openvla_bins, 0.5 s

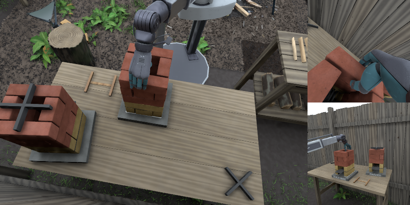R -39 -88 752, -5 42 91, -17 89 -42, 44, tips 15 17 122, 21 76 123, 4 76 123, -12 76 119, -28 93 103. Base. Camera 990, 4 -44 -90

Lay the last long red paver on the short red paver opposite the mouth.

128 128 131 128 128 128 210 122 89 137 127 156 129 128 153 131 127 148 128 128 130 127 128 128 128
